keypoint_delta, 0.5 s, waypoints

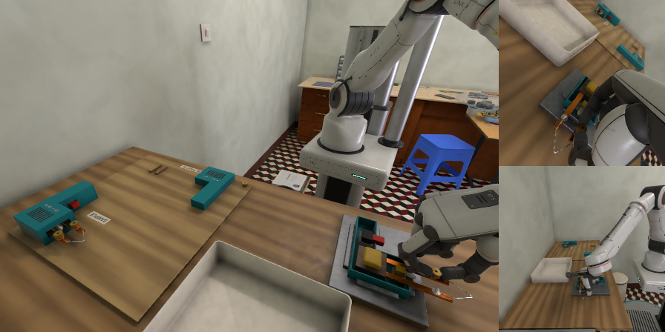R 336 391 269, -1 100 -1, -95 0 30, 1, tips 24 49 154, 27 81 156, 9 62 90, -14 58 81, -31 59 73. Base. Camera 433, 0 51 86, 100 0 0

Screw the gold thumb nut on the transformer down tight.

R500500500495501499505501501t502515493i502486493m500501499r499503498l500501499 B500500500
